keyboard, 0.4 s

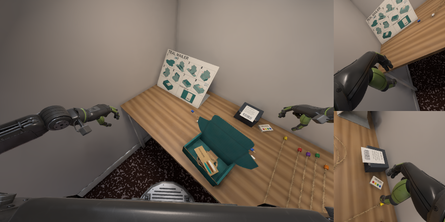R 607 462 316, 9 100 3, -9 -2 100, 62, tips 15 8 124, 24 85 125, 6 86 125, -10 40 66, -22 39 59. L -277 468 327, 9 98 16, -52 18 -83, 31, tips 15 -24 125, 24 -70 125, 6 -70 125, -10 -40 66, -21 -39 60. Base. Head 2 50. Camera 1417, 0 77 64, 100 0 0

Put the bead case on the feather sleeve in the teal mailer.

R> d15 f36 w36
